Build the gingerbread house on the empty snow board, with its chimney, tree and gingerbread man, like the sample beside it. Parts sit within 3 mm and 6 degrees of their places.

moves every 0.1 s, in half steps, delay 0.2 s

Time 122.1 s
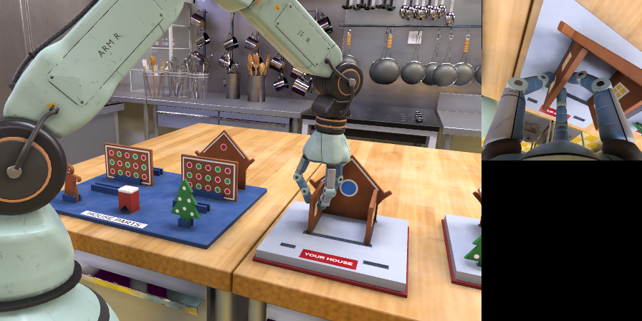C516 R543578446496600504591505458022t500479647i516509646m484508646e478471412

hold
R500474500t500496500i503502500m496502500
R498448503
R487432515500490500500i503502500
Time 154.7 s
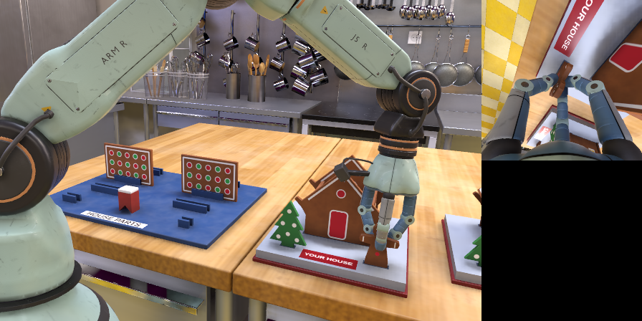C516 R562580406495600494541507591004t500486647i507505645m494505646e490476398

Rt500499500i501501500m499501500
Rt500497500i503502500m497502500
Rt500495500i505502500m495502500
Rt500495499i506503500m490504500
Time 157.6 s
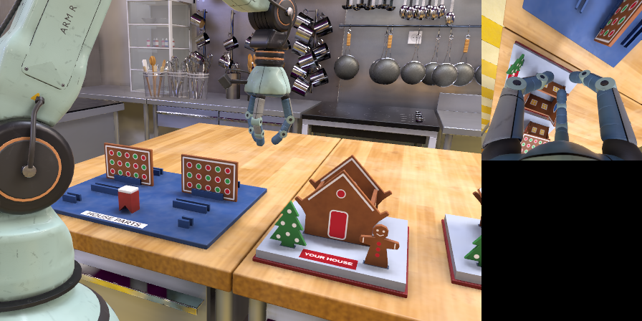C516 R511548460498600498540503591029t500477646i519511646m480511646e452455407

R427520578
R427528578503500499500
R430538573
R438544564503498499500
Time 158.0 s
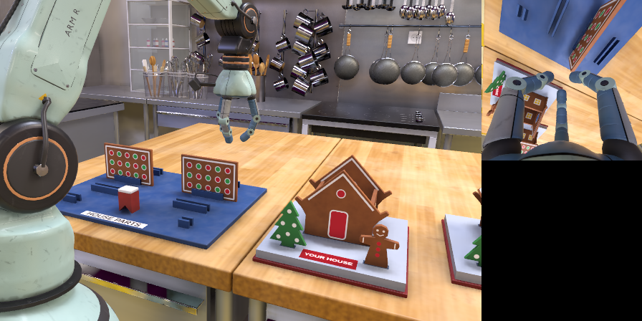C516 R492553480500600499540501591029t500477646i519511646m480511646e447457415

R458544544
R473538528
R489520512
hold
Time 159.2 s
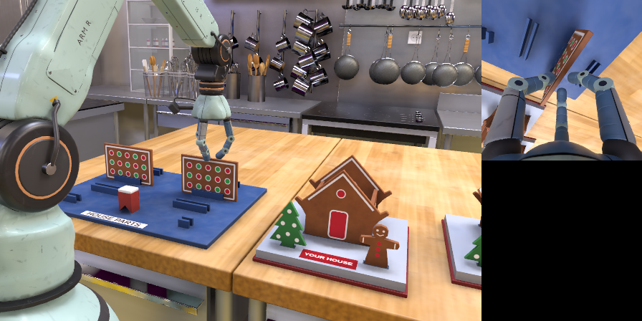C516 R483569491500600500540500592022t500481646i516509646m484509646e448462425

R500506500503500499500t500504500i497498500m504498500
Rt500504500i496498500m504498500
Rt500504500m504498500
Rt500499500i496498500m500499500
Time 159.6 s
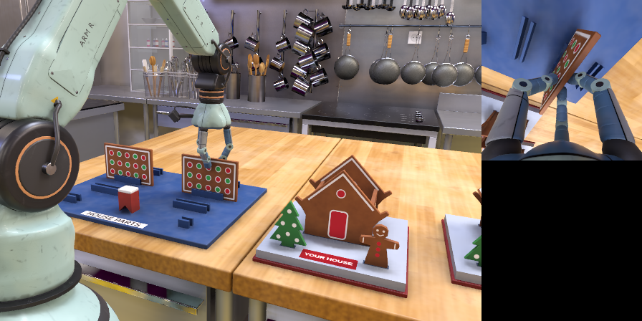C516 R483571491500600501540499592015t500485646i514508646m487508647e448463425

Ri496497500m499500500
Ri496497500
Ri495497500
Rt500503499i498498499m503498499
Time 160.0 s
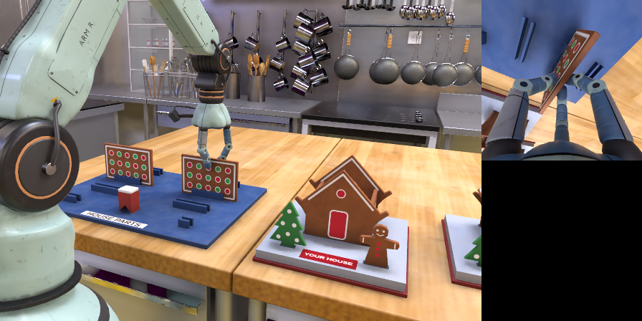C516 R483571491500600501540499592012t500484647i510506647m488507647e448463425

Rt500507497i495496496m508495496
R500496500t500510496i492494494m511493494
R500474500498500499500t500510496i491494494
R504448498498504499500t500510496i493493495m506495496
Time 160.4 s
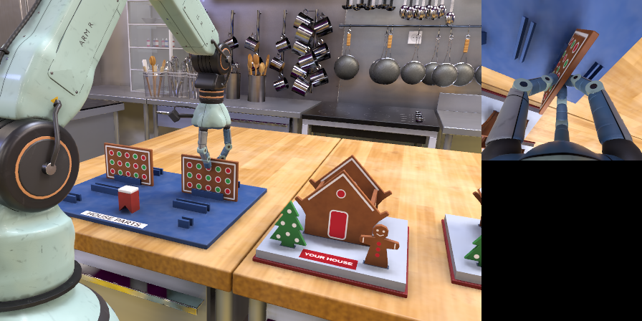C516 R483571491500600501540499592007t500485646i508505646m491506646e448463425

R521434488502512494500
R540432474504522488500m505494497
R552440463506530485500
R558448462507534483500
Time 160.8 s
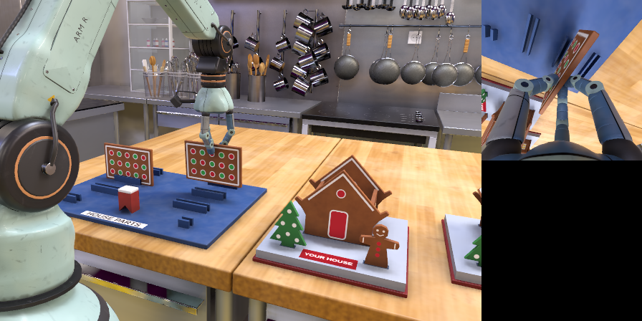C516 R487558488505600502548496588005t500486647i506505645m493506645e446458419

R558454462505534482500
R559458461505534482500i494492495m504494496
R558458462506532480500
R559458463506534480500
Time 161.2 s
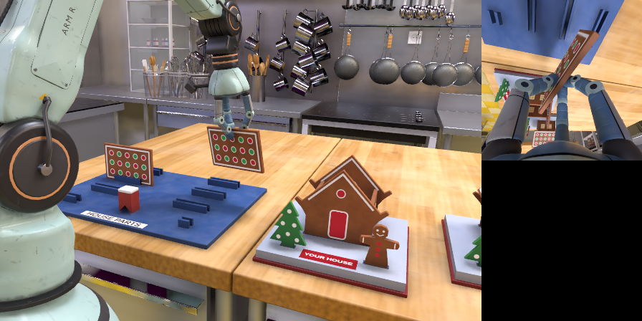C516 R500548479518598504567485573005t500486647i507505645m493505645e444454410

R561458462506534480500
R561460462506534480500i495492496m504494497
R558460462506534480500
R558460462505534482500
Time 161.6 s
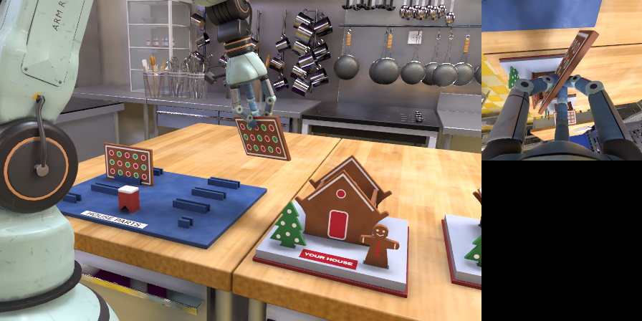C516 R513539471533594502580471553005t500486647i506505645m493505645e442452405

R559460463507534483500
R559462463506534480500t500510495i496492496m503494498
R559468463506534480500
R559474463506534480500
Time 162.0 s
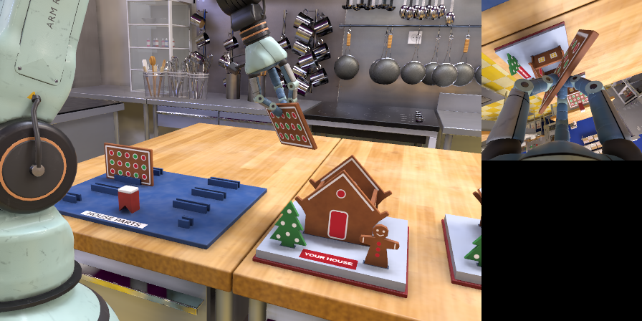C516 R527530462545589497586458529005t500486647i507505645m493505645e442451402

R559482463506532480500
R561492462506534480500
R559506463505534482500
R559522463505534482500i496492496m502493497
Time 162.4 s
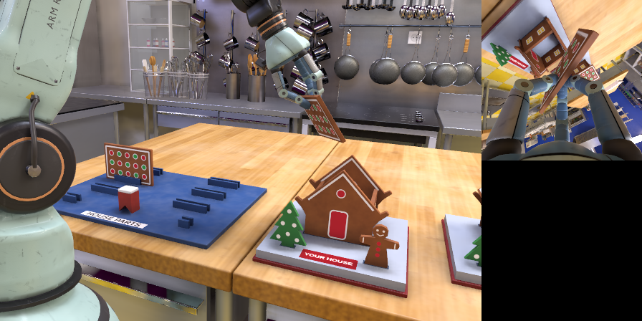C516 R538526455554584490584447508005t500486647i507505645m493505645e444452402

R559546463506532480500
R557566464506532480500
R548580470506528485500
R539586476505522486500
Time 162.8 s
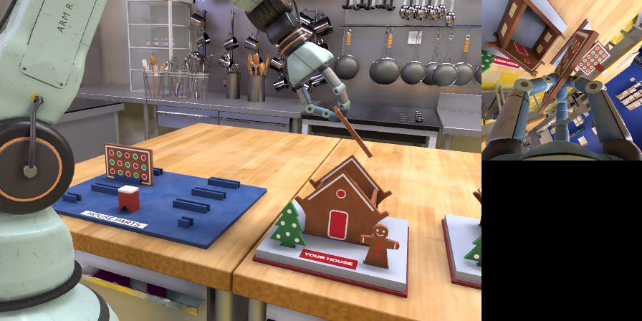C516 R553535445561576478574435482005t500485647i507504645m493505645e452456408

R526570484504514491500
R514548490502508494500t500511494i497492496m501494498
R506524495
R501510498500502500500
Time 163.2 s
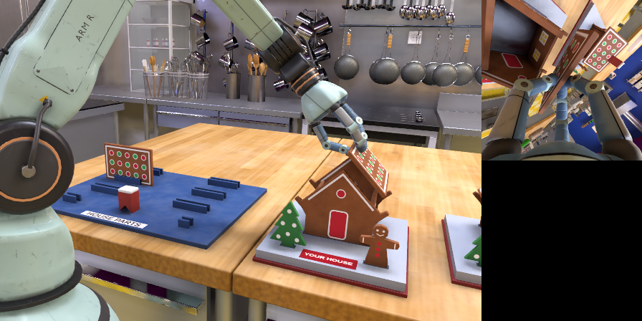C516 R559550441563572472566431472005t500485647i507504645m492505645e460461413

hold
hold
hold
R498512499502500501500
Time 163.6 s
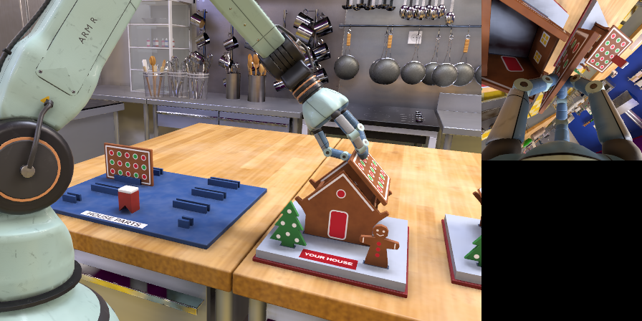C516 R560551441563572471566431471005t500485646i507504645m492505645e461461414

R495526497502502504500
R494526498
R494518501
R496508502498500499500
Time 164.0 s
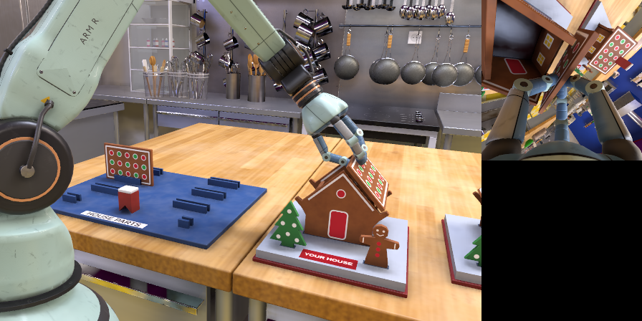C516 R559555441562573472567432470005t500485646i507504645m492505645e462462414

hold
hold
hold
Rt500509496i497495498m501496499
Rt500503499i499498500m500498500
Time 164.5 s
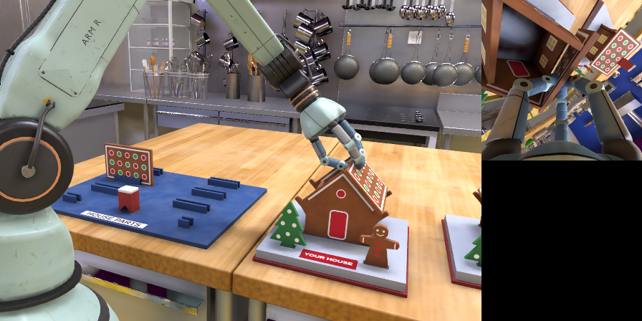C516 R558556441562573471567432471006t500485647i507505646m492505646e462463415

Rt500499500i501500500m499500500
Rt500497500i503501500m497501500
Rt500496500i505502500m495502500
Ri504502500m496502500
hold
Rt500501499i504503500m496502500
Ri505502501m496502501
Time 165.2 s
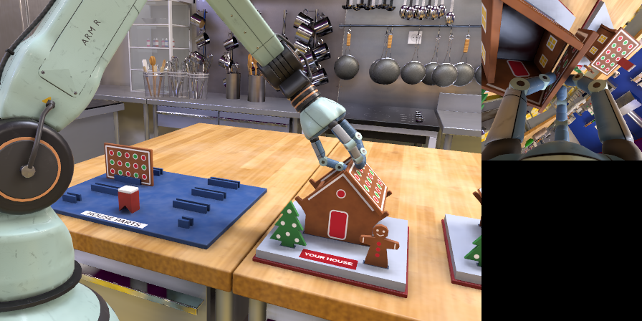C516 R558556441562573471567432471015t500480647i511507646m488507645e462462415

Rt500501500i504502501
Ri503501501
hold
Rm499501500
R497498501t500496500i504502500m496503500
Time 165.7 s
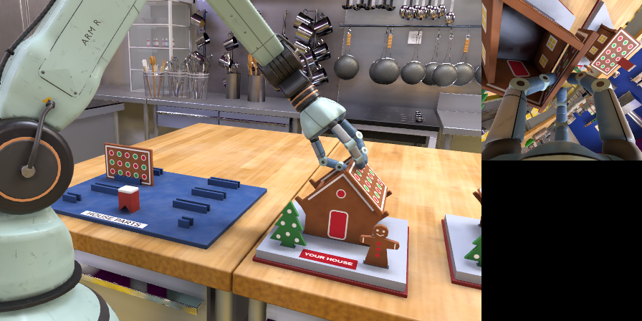C516 R558556441562573471567432471020t500481647i516509647m484509646e462463415

R484482506
R467464516500498500500t500496500
R443456529498490506500i502501500
R425460538496480512500
R409476547494472515500
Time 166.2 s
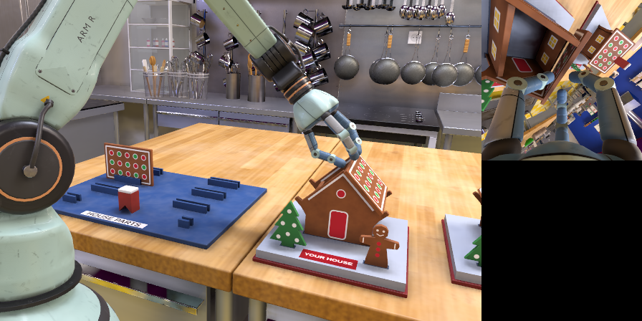C516 R551550444562574473569432473029t500477647i519511646m481511646e457459413

R404494550493468517500
R402502554493468517500
R401506555494466520500
R402508554494466520500
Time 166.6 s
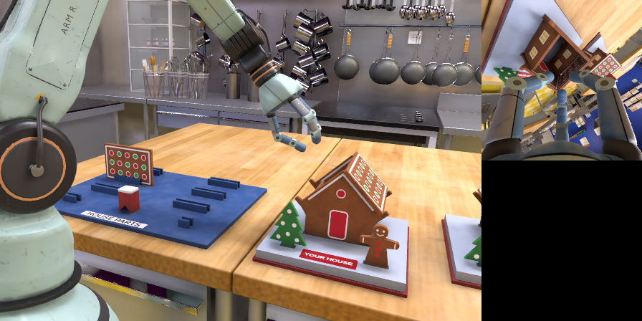C516 R534547454559579482579439490030t500477647i520511647m480512646e448455410

R402510554494466520500
R402510554494468520500
R404510555495468518500
R404510555495466518500
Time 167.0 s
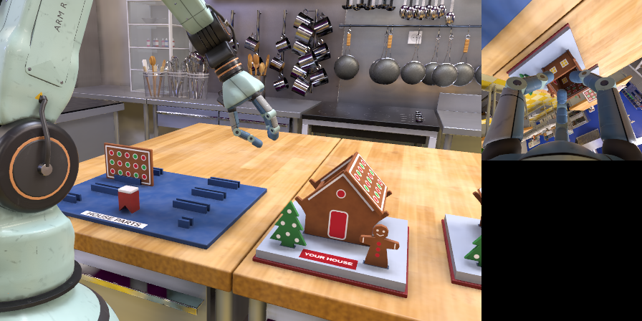C516 R510549468550586492586452516030t500477647i520511647m480512646e440452407

R402510554494466520500
R402510554494466520500
R404510555492466519500
R402510557492466519500
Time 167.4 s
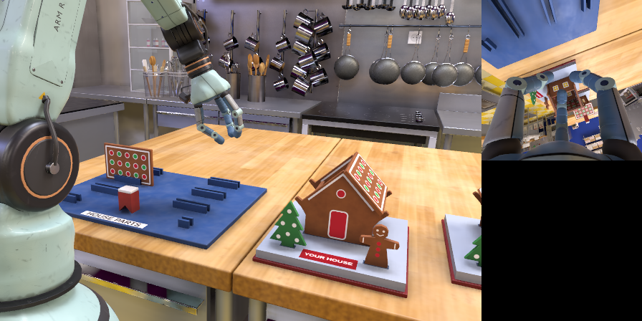C516 R488551480540592499584464540030t500477647i520511647m480512646e437452409

R404510555494468520500
R401510555495466518500
R401512555495466518500
R402510557494466520500
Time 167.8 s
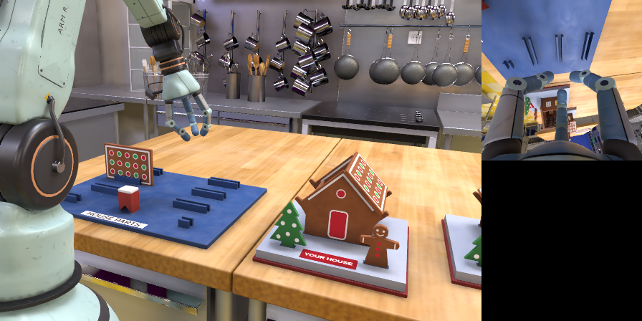C516 R470553490529596502577476559030t500477647i520511647m480512646e435454413

R405512556494466520500
R405514556494468520500
R404516555494468520500
R406520554495468518500
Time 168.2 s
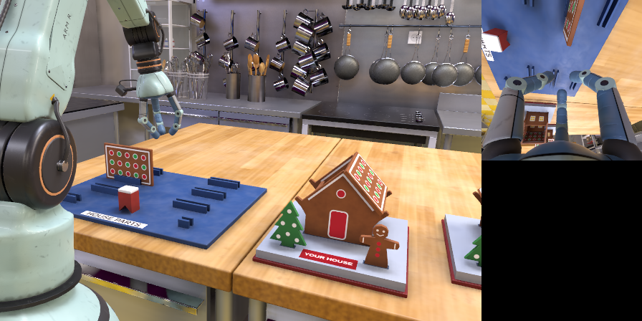C516 R448555502515599503562488578030t500477647i520511647m480512646e433457420

R414524550496470517500
R435528538496478512500
R460526523499486509500
R480514511
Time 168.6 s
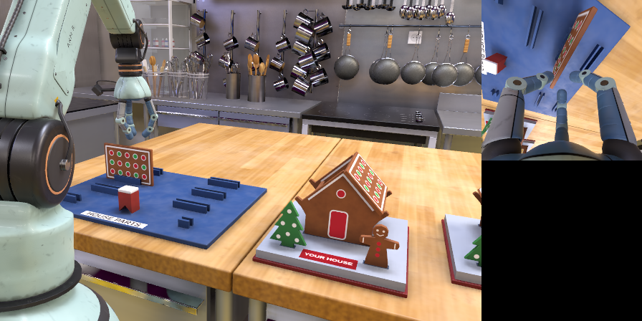C516 R428560514502600500543499590030t500477647i520511647m480512646e428465434

R495504504501498503500
hold
R501500498500500500500
R500504500t500504500i497498500m503498500
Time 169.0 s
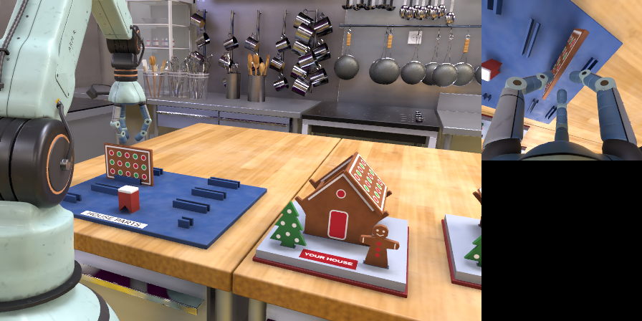C516 R425562516500600500540500592030t500477647i520511647m480512646e427466435

R500522500t500504499i496498499m503498499
R501538503t500505500i496498500m503498500
R501542503t500505500i496498500m503498500
R500536500
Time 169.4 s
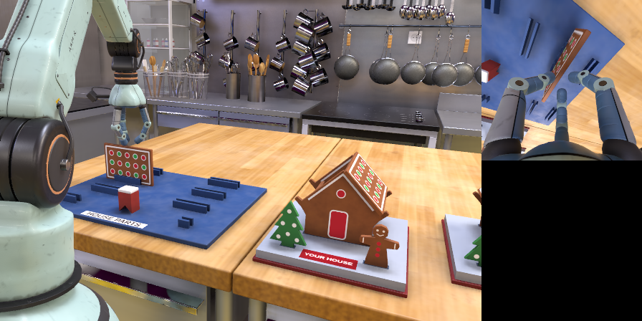C516 R425565516500600500540500592024t500480646i517510646m483510646e427467436

R499522497t500505500i496498500m503498500
Rt500505500i496498500m503498500
Rt500505500i496498500m503498500
Rt500500499i500499500m504498501
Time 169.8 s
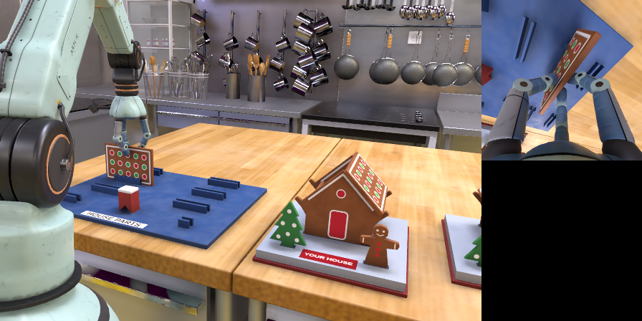C516 R425572516500600500540500592015t500486647i513508647m486508646e427469439

Rt500499499m504497500
Ri501500499m505497499
Rm506496500
Rm503498500
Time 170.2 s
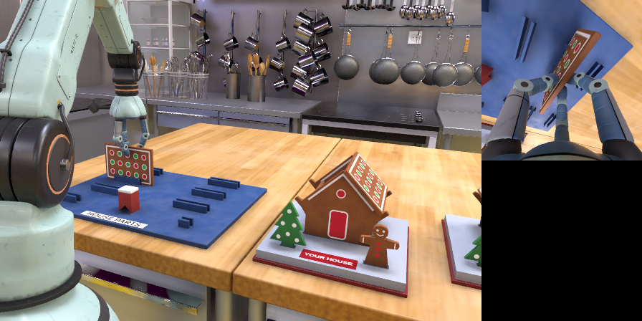C516 R425572516500600500540500592013t500485647i513508647m489507647e427469439

Rt500504498i495497498m504497497
Rt500508496i491495496m506495494
R500496500t500510495i489493494m509493493
R502474501i492495496m507494495
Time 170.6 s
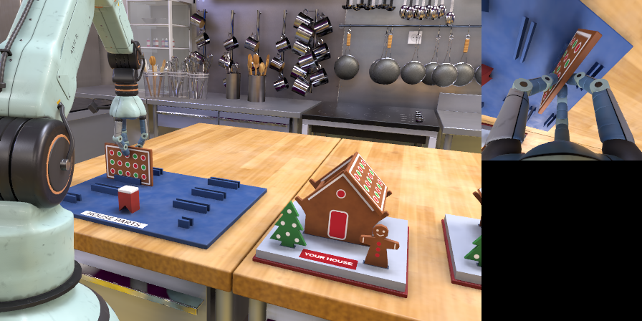C516 R425572516500600500540500592010t500485646i512507646m492506647e427469439

R503448499502498501500i496495498m506493496
R520428489502492501500i494495496m507494495
R540420477503484502500i494495496
R567434463507476505500
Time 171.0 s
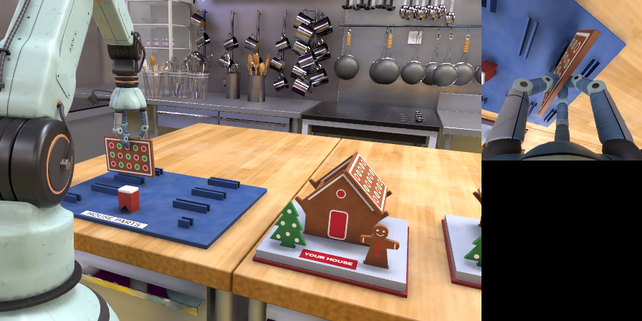C516 R426564515499600501539499592005t500486646i508506644m494505645e428467436

R583456453509470504500
R592472447509468504500
R594482446509466504500
R595488447509464504500
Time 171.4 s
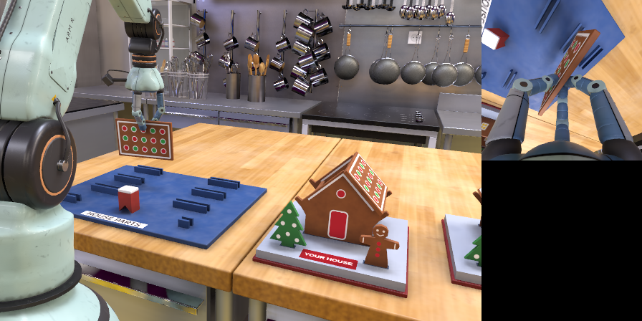C516 R443551506496600507518494598005t500486646i507506644m494505645e434457421

R597490448509464504500
R595492447509466504500
R596492445509466504500
R596492445510464502500
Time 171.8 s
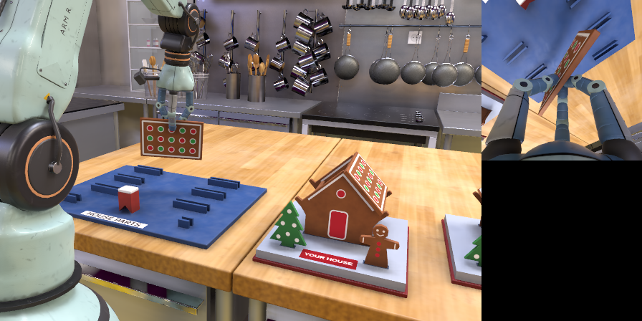C516 R464549494489599513492486599005t500486646i507506644m494505645e439454412

R595494447510464502500
R597494448509464504500
R597492448509464504500
R595494447509466504500
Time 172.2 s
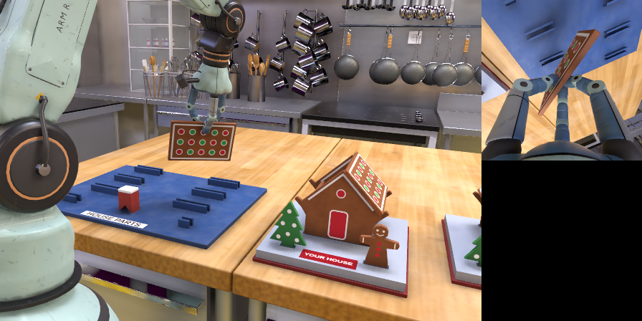C516 R485547482482597518467477592005t500486646i507506644m494505645e445454408

R594494448510466502500
R594494448510464502500
R598494446509464504500
R595494447509466504500
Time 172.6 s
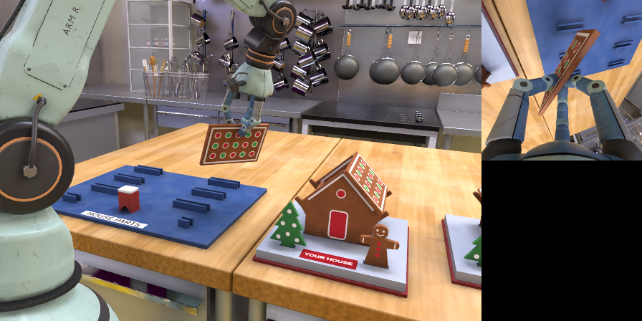C516 R503546472476595520448470580005t500486646i507506644m494505645e453456408

R597494448512466504500
R597496448512464504500
R595500447509464504500
R591506449509466504500
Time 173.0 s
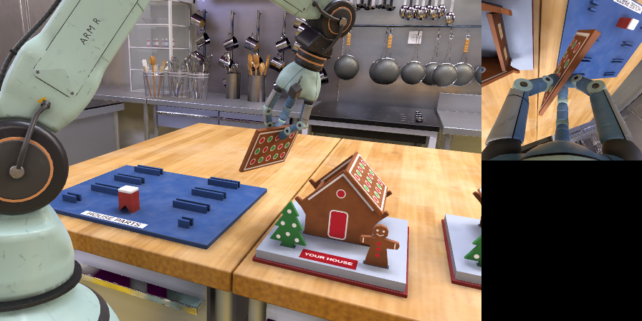C516 R526544458467592520429461558005t500486646i507506644m494505645e472465409

R582510455509470504500
R562514467506478502500
R538516480504486501500
R517510490
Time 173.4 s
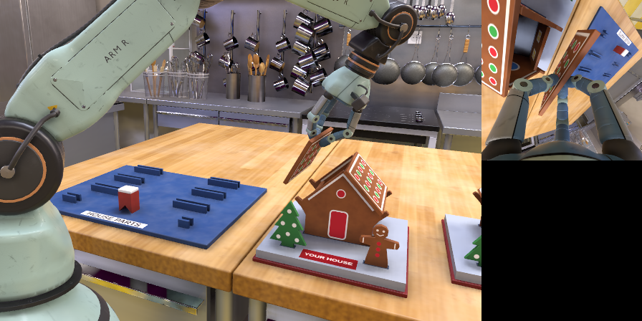C516 R543546448460590517419456539005t500486646i507506644m494505645e488477408

R508504496500498500500
hold
hold
hold
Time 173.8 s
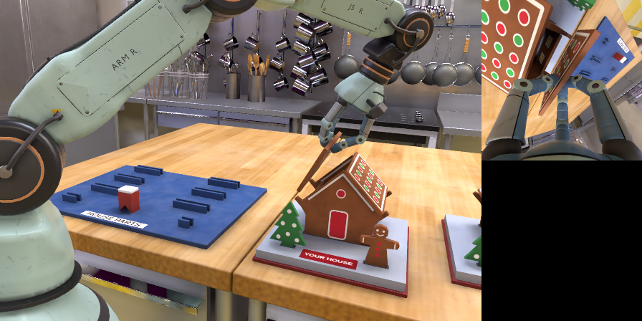C516 R546548447459590517418456536005t500486646i507506644m494505645e490480408

R499514502498500499500
R501528506498498499500
R504528505
R504518501
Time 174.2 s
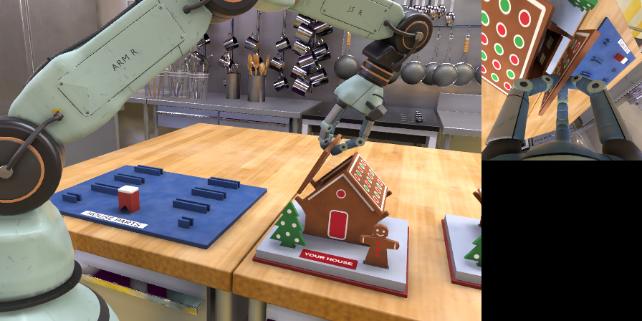C516 R546550447460590516417457536005t500486646i507506644m494505645e490480408

hold
hold
hold
R502498501498500499500t500506498i496496498m505495497
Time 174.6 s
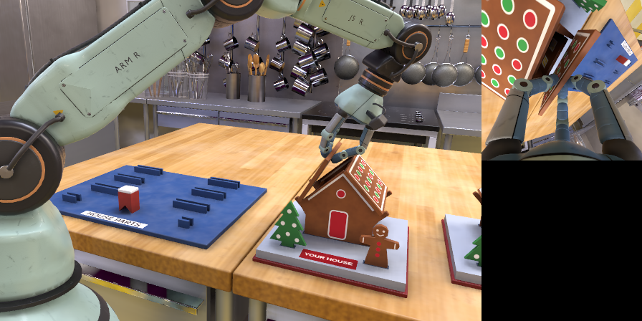C516 R546553447460590516417457536005t500486646i507506644m494505645e491482409

R503496499498500496500t500502499i499499499m502498499
R504494498497500493500t500499500i501501500m499501500
R507492497496500492500
R509492497496500492500t500498500i502501500m498501500
R512494496497500491500t500500499i501500500m499500500
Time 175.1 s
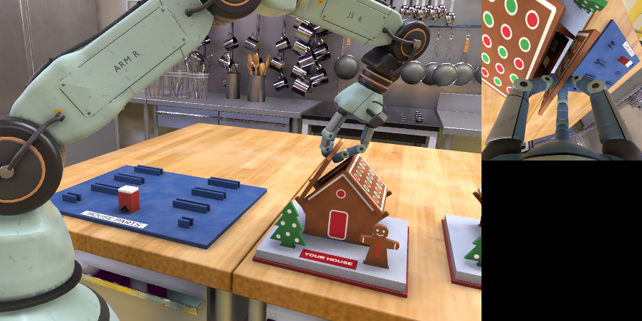C516 R547552447462591515416459536007t500485646i508506644m494506645e491481409

R512494494497500491500t500494499i506503500m492504500
R509494494497500493500t500494500i507503501m491504501
R508488496498500496500t500493500i509504502m490504501
R508482496
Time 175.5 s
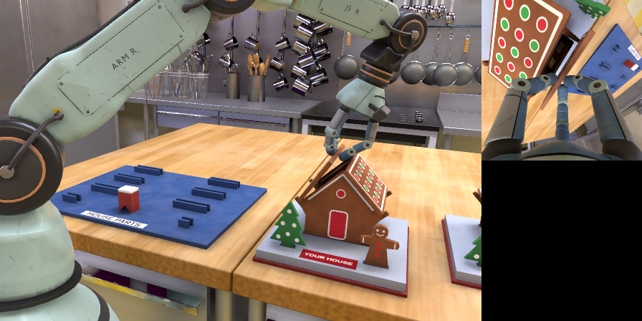C516 R550551446468594512414466537015t500481646i511508644m490508645e489479409

R506486499t500500501i505502502m496501501
Ri503501501
R500500500t500501500
hold
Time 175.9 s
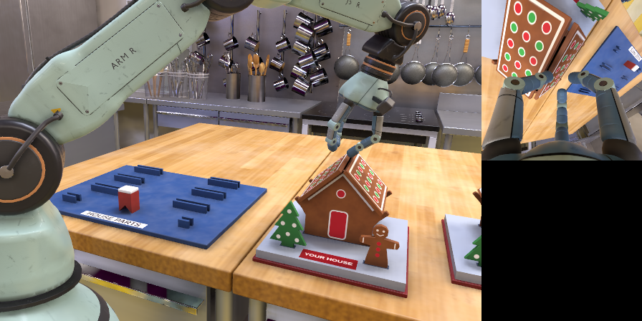C516 R551548445470595511413468538028t500476646i518511646m482511646e489479409

R500496500
R503474499m499501500
R498452496501500498500
R464450502501500496500
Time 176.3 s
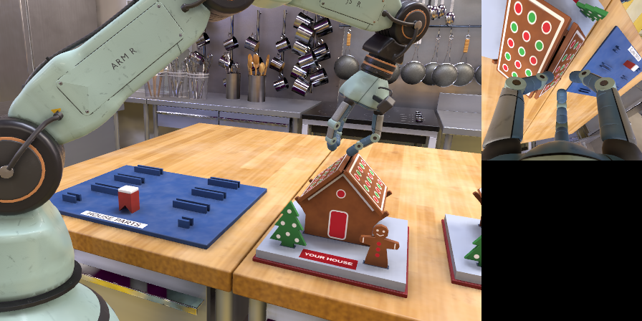C516 R551547446469595511413468538029t500477646i520511647m481511647e489479409

R427458510497500493500
R403482518496500492500
R393508518496500492500
R393524518497500493500
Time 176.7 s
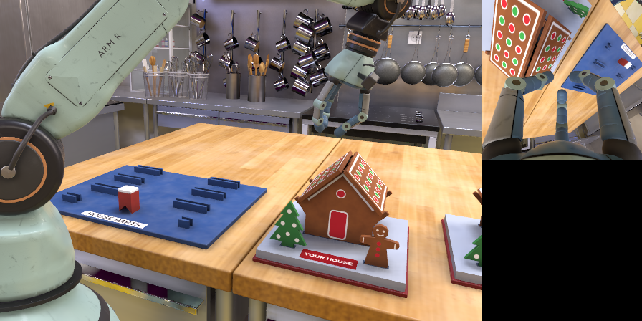C516 R541538447473596510412471538030t500477646i520511647m480512647e481471408

R395528518497500493500t500494500i506503500m494503500
R395532518496500492500t500488500i511506500m490506500
R393534518496500492500i510506500
R393534518497500493500
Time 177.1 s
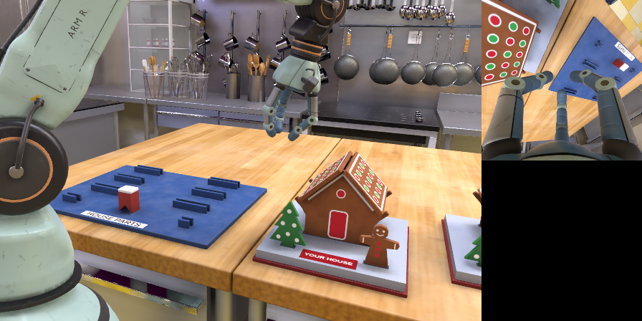C516 R518543451479597508411478539035t500474646i522512647m478513647e461458406

R397534516497500493500
R398534517497500493500
R397534519497500493500m499500500
R393534518497500493500
